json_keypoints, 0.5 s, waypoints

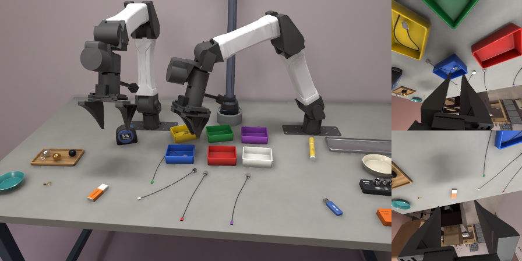R 331 -323 953, 43 -3 -90, 6 100 -1, 75. L 233 -103 879, 30 -24 -93, 71 71 4, 25. Camera 1033 8 1361, -85 -12 -51, -12 99 -3
{"right": {"points": [279.9, -319.2, 1061.8, 328.4, -370.6, 953.8, 334.0, -275.7, 952.9]}, "left": {"points": [197.0, -74.3, 990.4, 248.3, -87.1, 880.4, 216.7, -118.7, 878.5]}}

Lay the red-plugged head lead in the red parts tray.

{"right": {"points": [279.9, -319.2, 1061.8, 328.4, -370.6, 953.8, 334.0, -275.8, 953.0]}, "left": {"points": [281.1, -42.7, 972.1, 345.4, -41.2, 868.0, 327.2, -85.4, 867.1]}}
